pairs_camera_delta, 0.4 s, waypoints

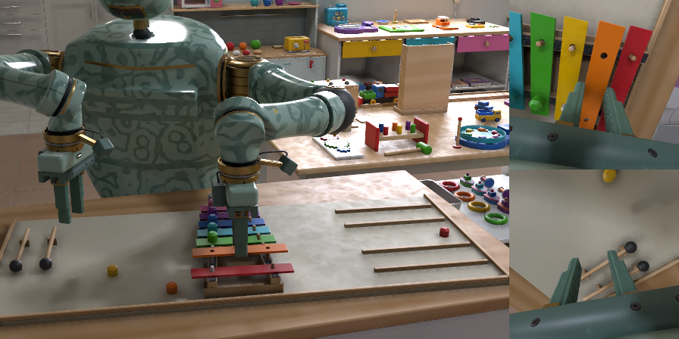R -325 74 1227, -1 94 35, -25 33 -91, 36. L -25 126 1161, 0 94 35, 13 35 -93, 26. Base. Camera 1456, 0 -94 -35

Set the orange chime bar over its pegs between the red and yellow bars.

R: position x=+0 y=+0 z=+0 rotation rx=-0.1 ry=+0.0 rz=+0.0 | L: position x=+0 y=+9 z=+3 rotation rx=+0.0 ry=-0.5 rz=-0.2 grip=-12 | base forward=+0 left=+0 turn_left=+0.0
